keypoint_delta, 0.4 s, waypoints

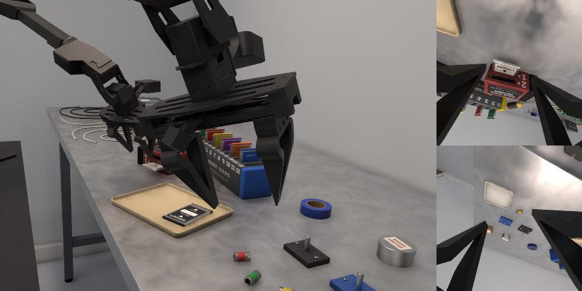R 34 142 368, 38 92 11, -85 30 44, 66. L -168 258 905, 31 89 34, -77 2 64, 66. Camera 326, 2 25 97, 100 -6 0

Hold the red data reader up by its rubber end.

R478501521509492517505499503 L503503499501499502501498502
